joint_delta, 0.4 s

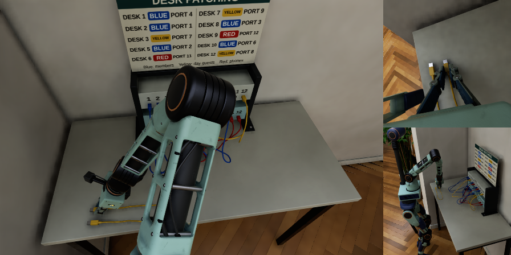R joints 23 47 43 137 20 2 -107, 315 237 24, -5 51 -86, 100 9 0, 13. Torso joints 402. Base. Camera 23 -75 820, 64 -1 -77, 1 -100 2

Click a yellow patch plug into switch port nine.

R511476514509506505511487
